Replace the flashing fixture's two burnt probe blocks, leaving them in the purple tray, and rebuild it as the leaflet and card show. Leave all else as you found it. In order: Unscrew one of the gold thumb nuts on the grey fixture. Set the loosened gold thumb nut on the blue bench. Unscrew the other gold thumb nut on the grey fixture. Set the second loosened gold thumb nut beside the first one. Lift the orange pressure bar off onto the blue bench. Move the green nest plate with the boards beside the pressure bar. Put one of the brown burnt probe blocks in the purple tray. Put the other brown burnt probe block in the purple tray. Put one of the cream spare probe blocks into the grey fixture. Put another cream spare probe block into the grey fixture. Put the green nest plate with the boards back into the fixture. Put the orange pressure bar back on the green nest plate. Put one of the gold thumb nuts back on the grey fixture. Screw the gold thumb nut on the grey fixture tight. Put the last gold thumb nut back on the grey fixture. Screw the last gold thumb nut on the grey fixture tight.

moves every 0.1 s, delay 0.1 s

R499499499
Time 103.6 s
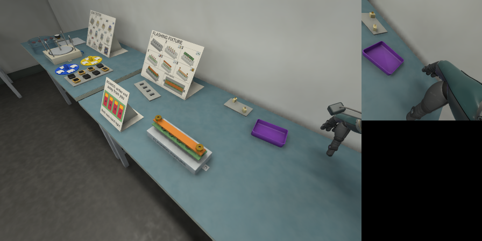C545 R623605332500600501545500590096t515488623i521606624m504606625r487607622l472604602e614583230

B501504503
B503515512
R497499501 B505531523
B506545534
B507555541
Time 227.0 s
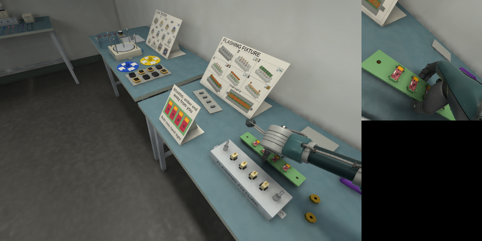C545 R591640339503600502583497555055t515511625i524581625m506581626r490540566l479539560e609564256

Rt500500499i500499500m500499500
Rt501515498i499494499m500494498r500500498l500500499
Rt502531494i499487498m500487496r500500497l500500497
Rt503540489i498481496m500481494l501500497
R499498500r500500497
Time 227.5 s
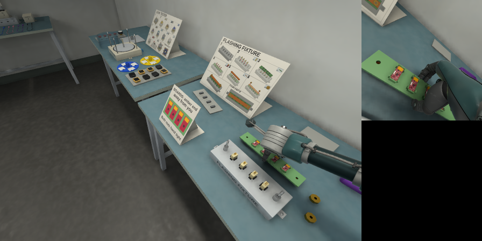C545 R591640339503600502583497555048t515514624i524578625m506578625r490540564l479539558e609564256

R499491500t504540488i498478496m499479494r500500497l501501497
R498482500i498478495m499479493e501490500
R494472497r500500497l500500498e503483498
R488465493r500500497l500500498
R478463486
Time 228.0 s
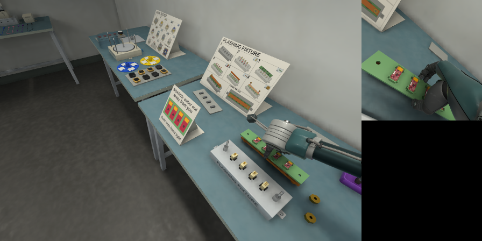C545 R589630337503600502583497555048t515514624i523577625m506577625r490540559l479540554e610559255

R469465480
R459475474500501500500m499480494r500501498l500501498
R454484471e496494508
R456490472e494496511
R463492476t503541487m500480494r499501499l500501499e494498511
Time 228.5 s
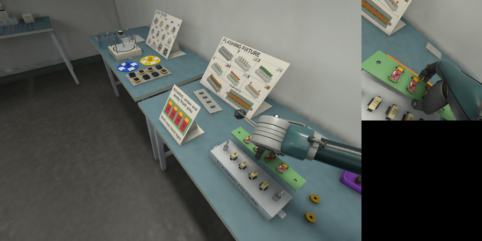C545 R570618325503600503584496554048t515514625i523577625m505577625r490541557l479541551e609554257

R473496483e495501509
R482500490e496501507
R491501495r500502500
hold
hold
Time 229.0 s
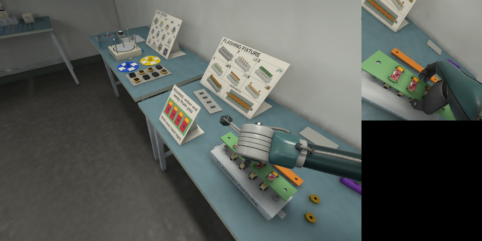C545 R562618320503600502584496554048t515514624i523577625m506577625r490542556l478542551e607555260

hold
R499499500499500501500
R500500500
R500504500500499501500
R499507500
R499508499
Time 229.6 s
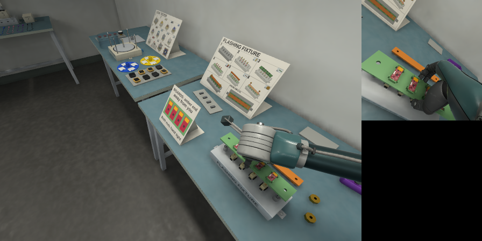C545 R562619320501600501583498555048t515515624i523577625m506577625r490543556l478542551e607555259

R498506499
R498505500
R499504500
R499503499
hold
